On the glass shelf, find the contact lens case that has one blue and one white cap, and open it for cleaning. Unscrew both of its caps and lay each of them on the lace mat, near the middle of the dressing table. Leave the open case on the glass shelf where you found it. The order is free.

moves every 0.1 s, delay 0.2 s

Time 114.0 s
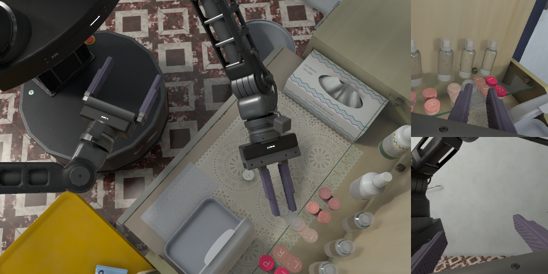C570 R459692359536500593593501464110e356660295 L542699277528538412405500470024e479629399

L505517487
L502510495
L500503500500500499500
hold
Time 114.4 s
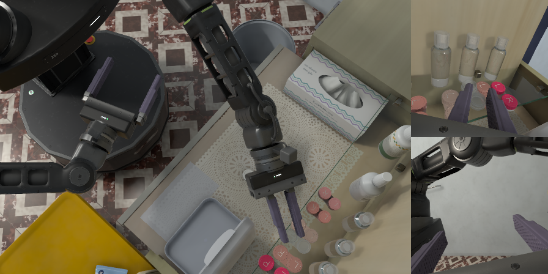C570 R459692359536500593593501464110e356660295 L546706267530537412406499467024e477649391

hold
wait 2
L498499503
hold
hold
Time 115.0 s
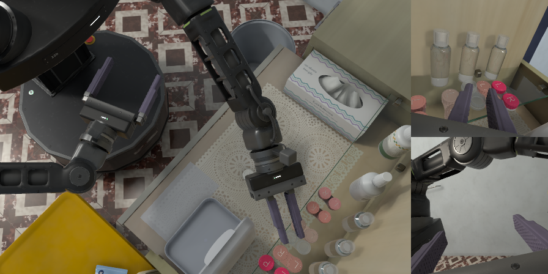C570 R459692359536500593593501464110e356660295 L546706267531537412406500467024e477651390

hold
L499505502
L499511502
L502508504
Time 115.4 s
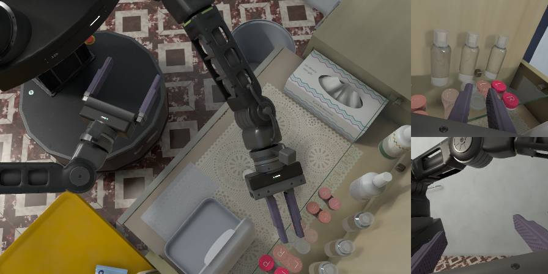C570 R459692359536500593593501464110e356660295 L546706267531537412406500467024e477650391

L505501507500499500500
L505498509
L505498509
L504499507
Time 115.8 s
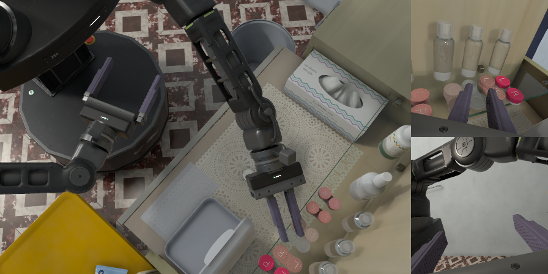C570 R459692359536500593593501464110e356660295 L547709268531537413406500467024e478653391

hold
L498499501
L495499498
L493500495
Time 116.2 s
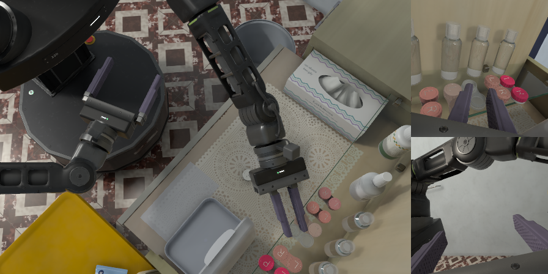C570 R459692359536500593593501464110e356660295 L549709271531538413406500466024e479651392

L493501494
L495502496
L496502498
L497502500
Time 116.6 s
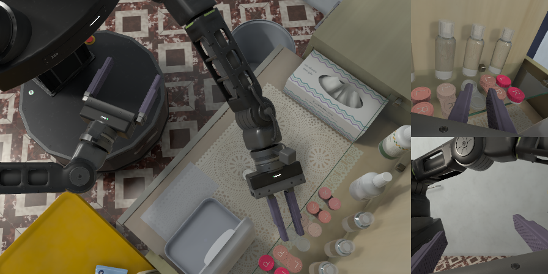C570 R459692359536500593593501464110e356660295 L546710268531538413406500466024e478653391

L499502501
L500501502
hold
hold
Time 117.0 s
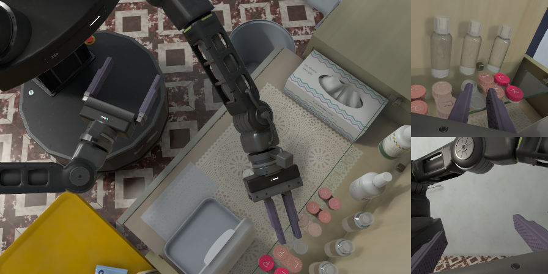C570 R459692359536500593593501464110e356660295 L546711267531538413406500466024e477655390

L499499502500500500510
L499499502500500500508
hold
hold
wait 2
